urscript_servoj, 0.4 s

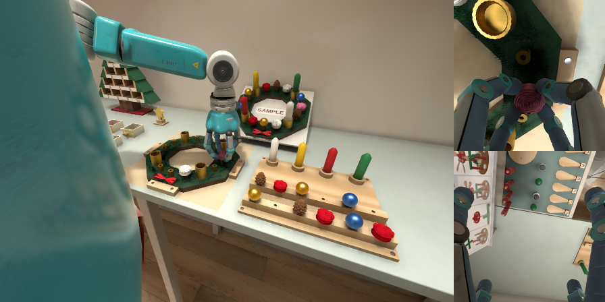R joints 101 56 -73 74 -74 104 133, 521 -255 407, 0 0 -100, 0 100 0, 126, tips 0 -73 123, 72 0 123, 0 72 123, -72 0 123. L joints 18 73 -36 106 -110 78 22, 361 451 39, 0 1 -100, 99 -16 0, 24, tips 0 18 123, 19 0 123, 0 -19 123, -19 0 123. Torso joints 554. Base. Head 57 31. Camera 126 75 313, 47 72 -51, 83 -55 0
servoj([1.7621, 0.9698, -1.2654, 1.2984, -1.2926, 1.8199, 2.3145]) # right
rq_move(0) # right
set_thumb([0.000, -0.073, 0.123]) # right
set_index([0.072, 0.000, 0.123]) # right
set_middle([0.000, 0.072, 0.123]) # right
set_ring([-0.072, 0.000, 0.123]) # right
servoj([0.3187, 1.2809, -0.6266, 1.8562, -1.9235, 1.3587, 0.3893]) # left
rq_move(206) # left
set_thumb([0.000, 0.018, 0.123]) # left
set_index([0.019, 0.000, 0.123]) # left
set_middle([0.000, -0.019, 0.123]) # left
set_ring([-0.019, 0.000, 0.123]) # left
set_torso([0.554])
set_base([0.000, 0.000, 0.0000])
set_head([0.9881, 0.5395])

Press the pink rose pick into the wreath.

servoj([1.7628, 0.9664, -1.2661, 1.2942, -1.2932, 1.8205, 2.3136]) # right
servoj([0.3150, 1.2642, -0.6384, 1.8364, -1.9399, 1.3460, 0.3819]) # left
rq_move(237) # left
set_thumb([0.000, 0.010, 0.119]) # left
set_index([0.007, 0.001, 0.117]) # left
set_middle([0.000, -0.007, 0.118]) # left
set_ring([-0.006, 0.000, 0.118]) # left
set_base([0.000, 0.000, 0.0004])
set_head([0.9871, 0.5396])
